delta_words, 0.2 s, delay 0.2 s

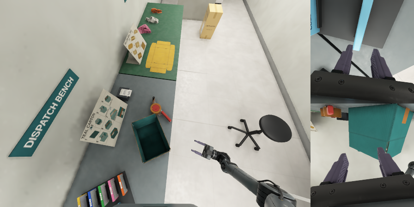R 305 874 57, -91 7 41, -38 25 -89, 64. L -204 873 -401, 0 100 0, 86 0 51, 41. Base. Head 0 64. Camera 1004, 0 90 44, 100 0 0

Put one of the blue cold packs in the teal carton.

R right 0 L right 0 B505507466
